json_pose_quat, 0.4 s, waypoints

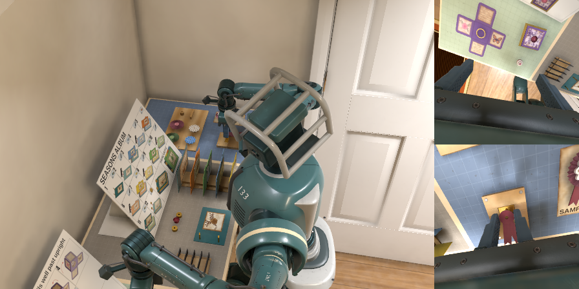R 180 -546 52, 0 0 -100, -16 -99 0, 25. L 356 322 283, 0 0 -100, 0 -100 0, 110. Base. Camera 143 1019 1461, 4 -73 -69, -100 -3 -2
{"right": {"position": [0.180, -0.546, 0.052], "rotation": [0.001, -0.997, 0.079, 0.001], "gripper": 0.025}, "left": {"position": [0.356, 0.322, 0.283], "rotation": [0.000, -1.000, -0.001, 0.000], "gripper": 0.110}, "base": [0.000, 0.000, 0.000]}

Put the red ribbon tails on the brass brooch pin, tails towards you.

{"right": {"position": [0.180, -0.547, 0.047], "rotation": [0.001, -0.997, 0.083, 0.001], "gripper": 0.023}}
